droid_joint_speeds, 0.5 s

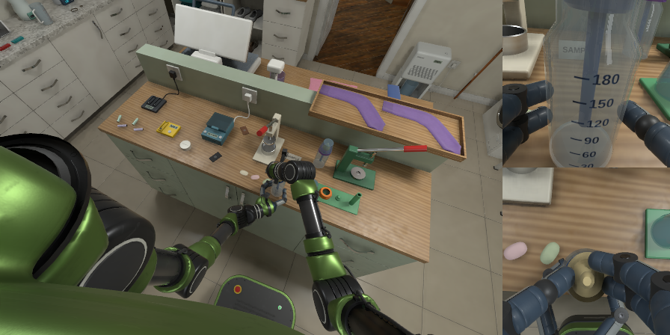R joints -30 11 89 25 -65 102, 569 76 160, 45 -2 -89, 8 -99 7, 14, tips 0 -17 145, 12 10 146, -12 19 146. L joints -8 -1 55 115 -48 -35, 565 75 48, 97 -18 -19, -18 -98 0, 50, tips 0 33 144, 12 -34 146, -12 -34 146. Torso joints 817. Base. Camera 98 25 948, 50 19 -85, 35 -94 0

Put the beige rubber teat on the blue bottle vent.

[0.00, 0.00, -0.02, 0.00, 0.02, -0.01, 1.00, 0.000, 0.005, -0.002, 0.000, -0.004, 0.000, 0.000, -0.007, -0.002, 0.00, 0.00, 0.00, 0.00, 0.00, 0.00, 0.72, 0.000, 0.003, 0.004, 0.000, 0.000, 0.000, 0.000, 0.002, -0.002, 0.000, 0.000, 0.000, 0.000]
